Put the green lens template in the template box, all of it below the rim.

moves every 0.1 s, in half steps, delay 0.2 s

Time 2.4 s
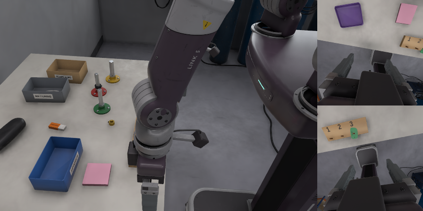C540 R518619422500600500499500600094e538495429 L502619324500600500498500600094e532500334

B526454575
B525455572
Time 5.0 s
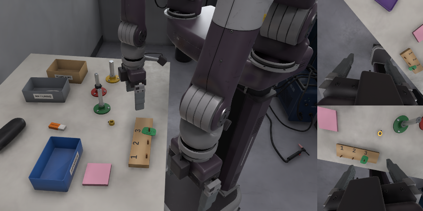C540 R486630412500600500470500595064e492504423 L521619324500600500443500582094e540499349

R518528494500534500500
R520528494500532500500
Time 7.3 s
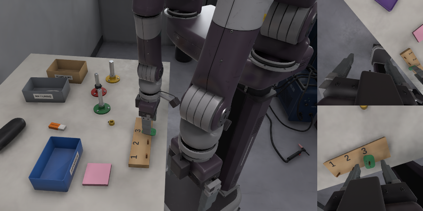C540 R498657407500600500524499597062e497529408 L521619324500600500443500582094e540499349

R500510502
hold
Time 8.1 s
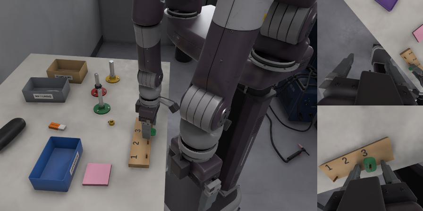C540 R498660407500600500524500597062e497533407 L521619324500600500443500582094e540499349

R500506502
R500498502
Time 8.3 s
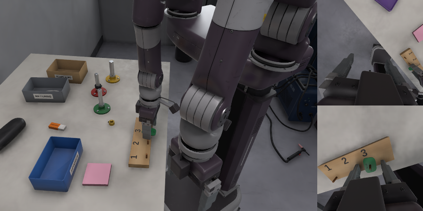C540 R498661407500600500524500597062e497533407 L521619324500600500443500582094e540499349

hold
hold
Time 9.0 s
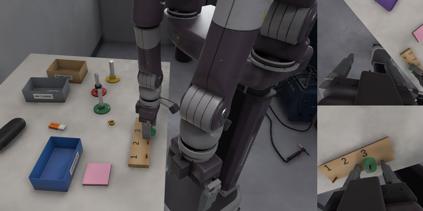C540 R498660407500600500524500597062e497533407 L521619324500600500443500582094e540499349

R500500502
hold
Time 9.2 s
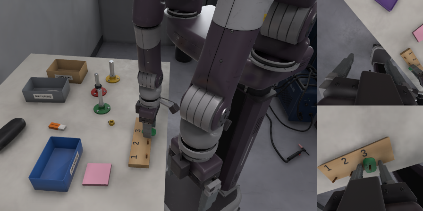C540 R498660407500600500524500597035e497533407 L521619324500600500443500582094e540499349

hold
R500500502500500502492
hold
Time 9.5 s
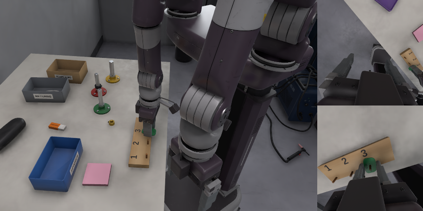C540 R498660407500600500524500597035e497533407 L521619324500600500443500582094e540499349

hold
R502484502
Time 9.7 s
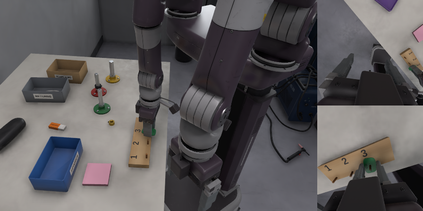C540 R498660407500600500524500597035e497533407 L521619324500600500443500582094e540499349

R502468502
R500450504
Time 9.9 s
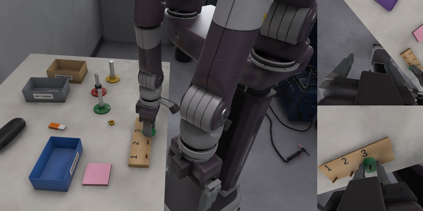C540 R498659407499600500524500597035e498532407 L521619324500600500443500582094e540499349

R498436506
R490422516
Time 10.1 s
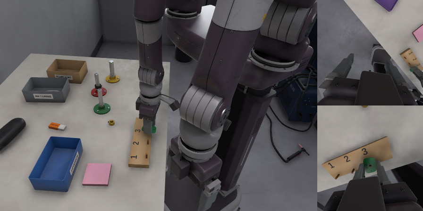C540 R498654407499600500524500597035e498527408 L521619324500600500443500582094e540499349

R475416527500502498500
R455428545500504498500
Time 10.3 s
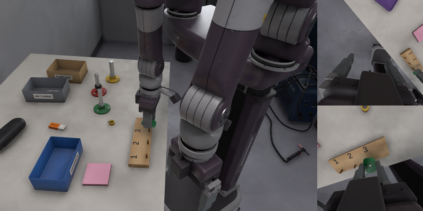C540 R497645408499600500524501597035e498518411 L521619324500600500443500582094e540499349

R438446561502504500500e445448557 Le500500502
R430466570502504500500e433468554 Le500502502
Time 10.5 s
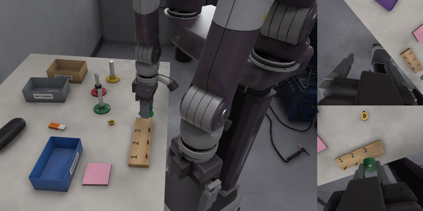C540 R492637412500600499525501597035e494510418 L521619324500600500443500582094e540499349

R426482574502506500500
R426496576502506500500
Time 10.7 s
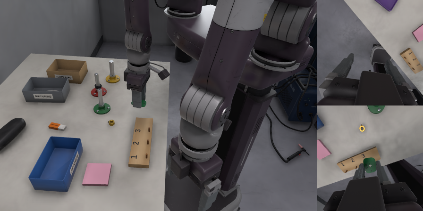C540 R484633419500600499526501596035e486506424 L521619324500600501443500582094e540500349

R424500578500506500500
R424500576500506502500
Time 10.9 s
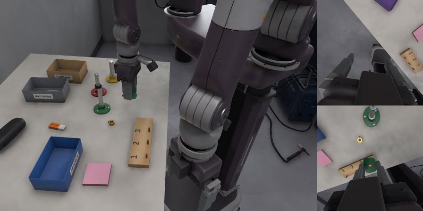C540 R475632427501600500528500596035e479505432 L521619324500600500443500582094e540500349

R422498574502506502500
R422496570502506500500
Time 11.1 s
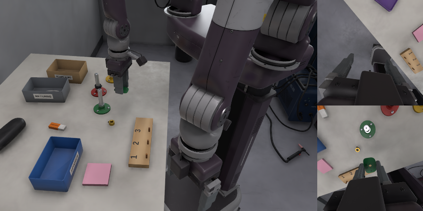C540 R467633436500600499531501595035e471506440 L521619324500600500443500582094e540500349

R424494568500506500500
R430494560
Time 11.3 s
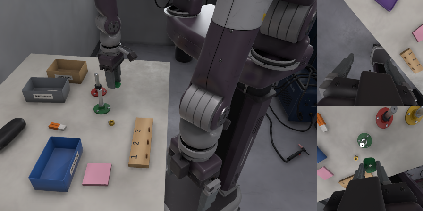C540 R459633444500600500532500595035e466506447 L521619324500600500443500582094e540500349

R443496553500504500500
R449498549
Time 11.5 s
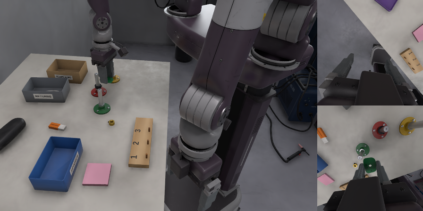C540 R451633450500600500534500594035e462506454 L521619324500600500443500582094e540500349

R445500557500504502500
R432500568500506500500
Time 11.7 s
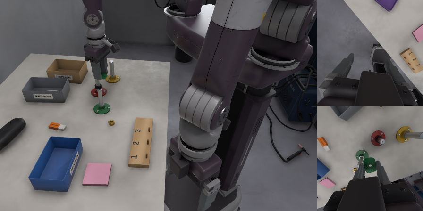C540 R445632455501600500535500594035e460507459 L521619324500600500443500582094e540500349

R424500574500506500500
R422500576500506502500
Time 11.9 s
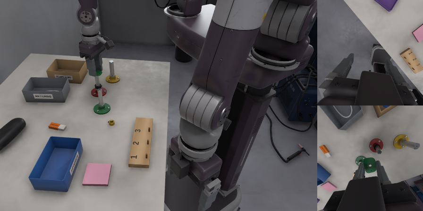C540 R438632462501600499537500593035e458508466 L521619324500600500443500582094e540500349

R422500578502506502500
R424500576502506500500
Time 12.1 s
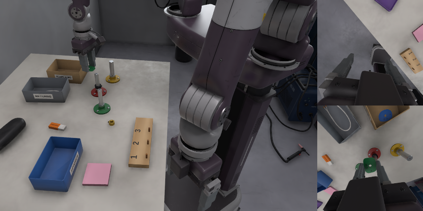C540 R429632470501600499539501592035e455510472 L521619324500600500443500582094e540500349

R424502576
R422506576502504502500
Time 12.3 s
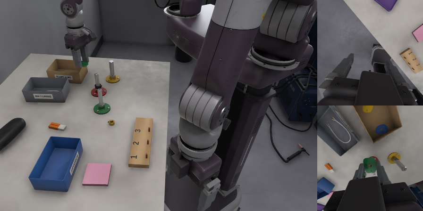C540 R420633478501600499541500591035e453514478 L521619324500600500443500582094e540500349

R428516570502504502500
R436528564500504502500
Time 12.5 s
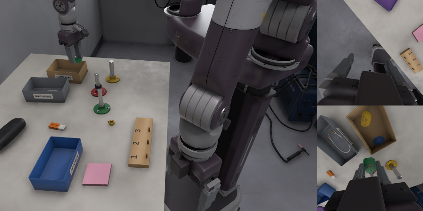C540 R412633486501600499542500591035e451519483 L521619324500600500443500582094e540500349

R449536551
R463540535
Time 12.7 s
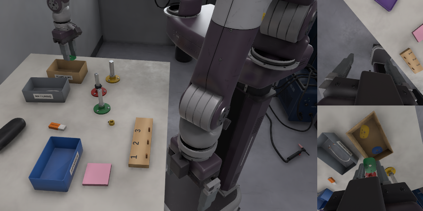C540 R404636493501600499544500590035e449526487 L521619324500600500443500582094e540500349

R481530522
R496514508502500502500
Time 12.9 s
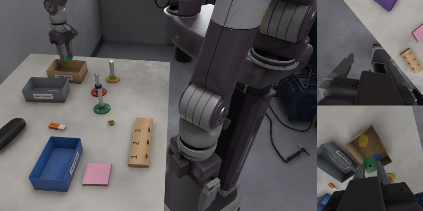C540 R400641497501600499544501590035e447534489 L520619324500600500443500582094e540500349

hold
hold
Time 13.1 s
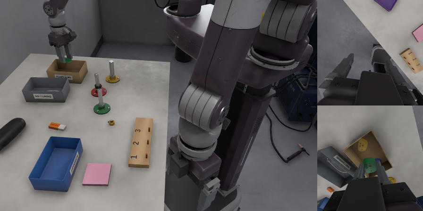C540 R399643499501600499544500590035e447536490 L520619324500600500443500582094e540500349

hold
R502498500
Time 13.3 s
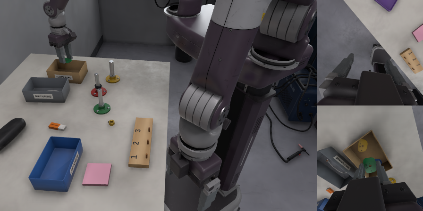C540 R399643498500600500544500590035e447536489 L521619324500600500443500582094e540500349

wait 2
R502496498
hold
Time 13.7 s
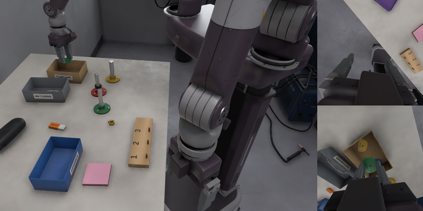C540 R399643498500600500544500590035e447536489 L521619324500600500443500582094e540500349

hold
R502502500500502500500
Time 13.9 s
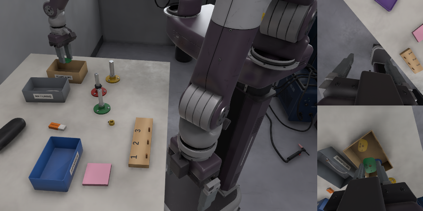C540 R399643498500600500544500590035e447536489 L521619324500600500443500582094e540500349

R500520502500512500500
R498540504500520502500
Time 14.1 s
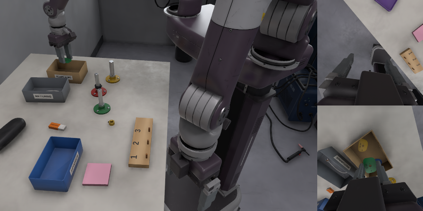C540 R399643498501600500544500590035e447536489 L521619324500600500443500582094e540500349

R498554506502522502500
R498560504502520502500
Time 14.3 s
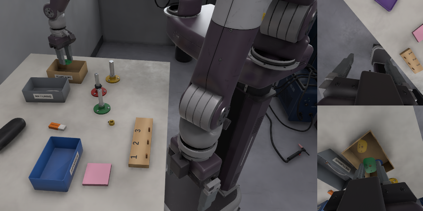C540 R398647499501600499551500586035e446541490 L521619324500600500443500582094e540500349

R500556502500512502500
R502548500
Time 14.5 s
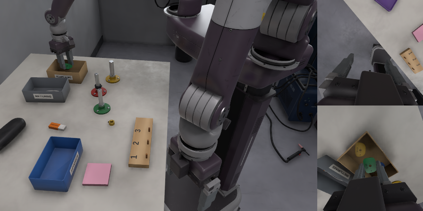C540 R398654499501600500558500582035e446548490 L521619324500600500443500582094e540500349

R504536500
R502524500
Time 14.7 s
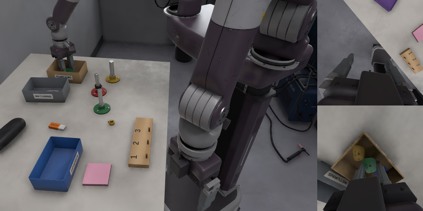C540 R398660499501600500559500581035e446554490 L520619324500600500443500582094e540500349

R502510500
hold
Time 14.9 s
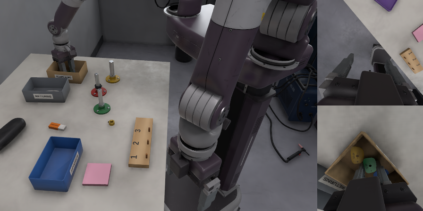C540 R398663499500600500559500581035e447557490 L521619324500600500443500582094e540500349

hold
hold
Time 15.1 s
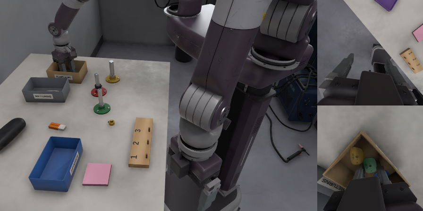C540 R398663499500600500559500581035e447557490 L521619324500600500443500582094e540500349

R504500498500500500510
R504500498500500500508
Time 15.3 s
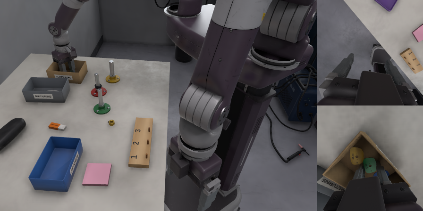C540 R398663499500600500559500581035e447557490 L521619324500600500443500582094e540500349

hold
hold
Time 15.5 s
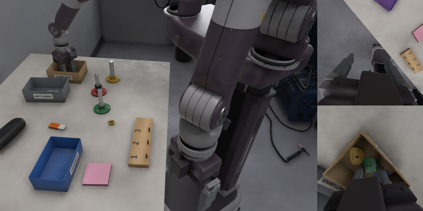C540 R398663499499600500559501581043e447557490 L521619324500600500443500582094e540500349

R502488500
R502466500
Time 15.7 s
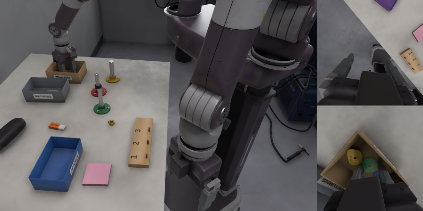C540 R398663499499600500559501581043e447557490 L521619324500600500443500582094e540500349

R502440500
R504422500
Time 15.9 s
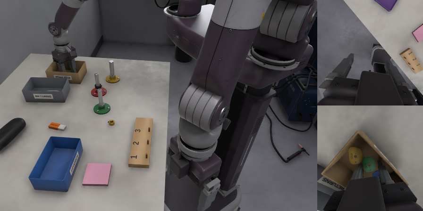C540 R398660499499600500559501581043e446553490 L520619324500600500443500582094e540500349

R510410498
R524404495
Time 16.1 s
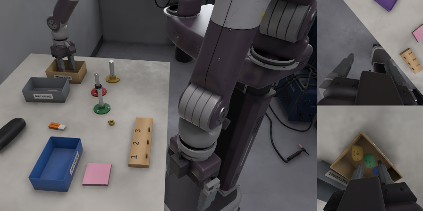C540 R398652499499600500559501581043e446545490 L520619324500600500443500582094e540500349

R542412491500500498540
R560430485500500498540
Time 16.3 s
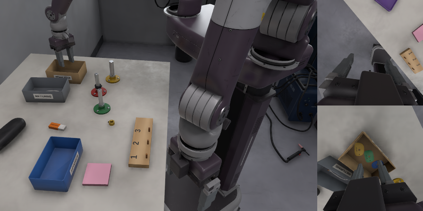C540 R400642499499600500559501581043e448534490 L521619324500600500443500582094e540500349

R566448484500500498533
R562462486
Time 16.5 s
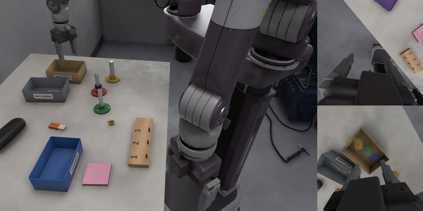C540 R406635498499600500559501581083e451524489 L521619324500600500443500582094e540500349

R544476491
R522490497
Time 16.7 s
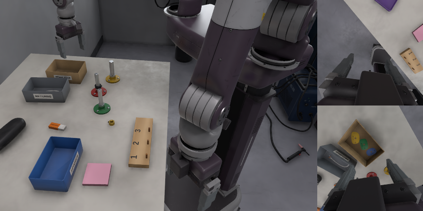C540 R413630496499600500559500581094e453517488 L521619324500600500443500582094e540500349

R506496498
hold
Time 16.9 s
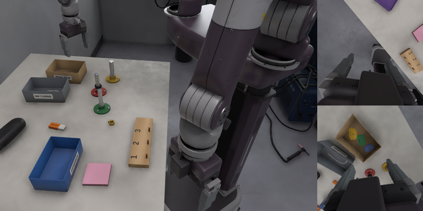C540 R415629496499600500559500581094e454515488 L521619324500600500443500582094e540500349

R502498500
hold
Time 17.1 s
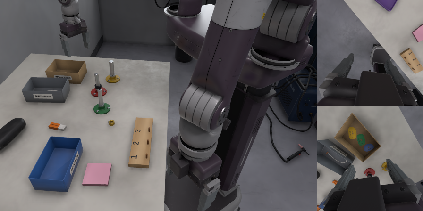C540 R415629495500600500559500581094e454515488 L520619324500600500443500582094e540500349

hold
hold
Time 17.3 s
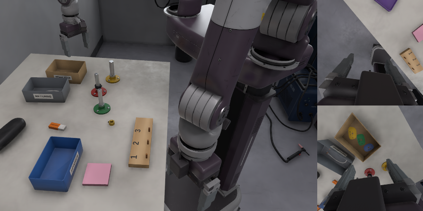C540 R415629496500600500559500581094e454515488 L521619324500600500443500582094e540500349

hold
hold
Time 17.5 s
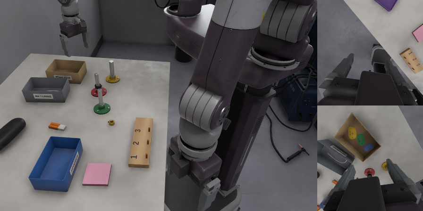C540 R415629496500600500559500581094e454515488 L521619324500600500443500582094e540500349

hold
hold
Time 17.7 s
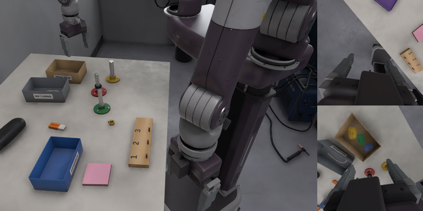C540 R415629496500600500559500581094e454515488 L521619324500600500443500582094e540500349

hold
hold
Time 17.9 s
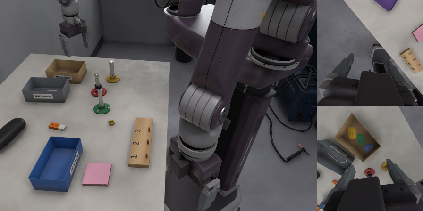C540 R415629496500600500559500581094e454515488 L521619324500600500443500582094e540500349

done
